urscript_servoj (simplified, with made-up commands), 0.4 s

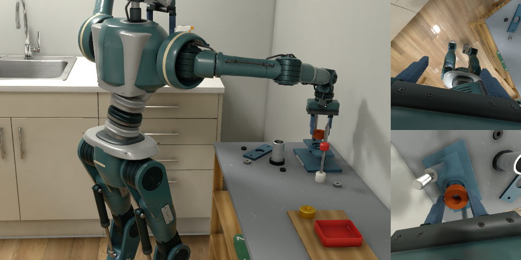R joints 87 50 -104 59 -84 75 -31, 555 -434 945, 0 -1 -100, -64 77 -1, 47. L joints 131 41 -82 122 -44 101 -92, 260 126 1270, 0 0 -100, 0 -100 0, 110. Torso joints 470. Base. Camera -1093 -1340 1626, 68 64 -36, 69 -72 4
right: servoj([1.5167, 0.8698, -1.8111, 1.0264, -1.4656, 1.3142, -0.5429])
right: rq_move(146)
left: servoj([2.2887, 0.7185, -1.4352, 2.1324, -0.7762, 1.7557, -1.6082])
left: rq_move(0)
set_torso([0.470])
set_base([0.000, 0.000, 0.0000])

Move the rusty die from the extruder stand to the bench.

right: servoj([1.6767, 1.0495, -1.8068, 1.4021, -1.5055, 1.4427, -0.3482])
right: rq_move(168)
left: servoj([2.2861, 0.7207, -1.4366, 2.1395, -0.7794, 1.7511, -1.6063])
set_torso([0.472])
set_base([0.000, 0.000, -0.0001])
